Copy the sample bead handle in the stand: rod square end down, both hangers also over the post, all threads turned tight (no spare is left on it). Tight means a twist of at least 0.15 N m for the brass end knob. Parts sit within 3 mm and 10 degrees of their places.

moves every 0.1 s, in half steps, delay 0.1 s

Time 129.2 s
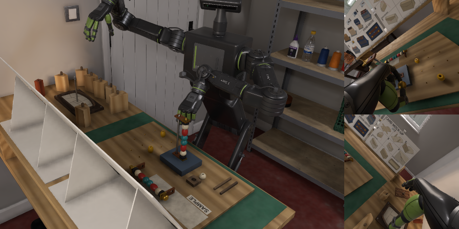C530 R428607598500600500440500420096t515488623i521606624m504606625r487607622l472604602e441607676 L522677533499600500559501581008t517470607i518438608m506456564r491459557l479459552e597631505

L508406462500462500500e498390507
L504412449499462498500e504388515
L497428432499464498500r500498499e511406518
L493446419500464500500e509434516
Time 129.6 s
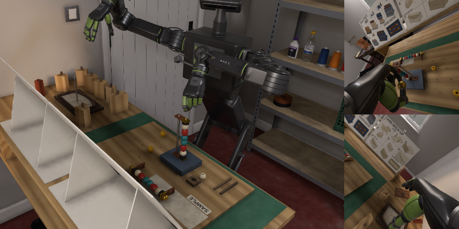C530 R428607598500600500440500420096t515488623i521606624m504606625r487607622l472604602e441607676 L523655525500600500531500595008t517470607i518438608m506455563r490458556l478458551e596609507

L492468413500466500500e500470508
L491486417500470500500e490494503
L492502438498476501500e489504499
L497508461498484501500
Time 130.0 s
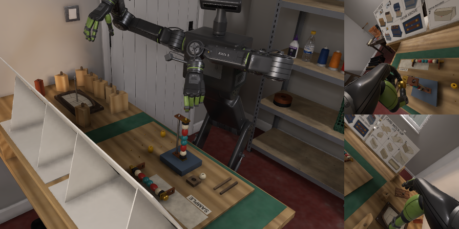C530 R428607598500600500440500420096t515488623i521606624m504606625r487607622l472604602e441607676 L521647507501600501506499600009t517470607i518438608m506455563r490457555l478458551e596601509

L501506483
hold
hold
hold
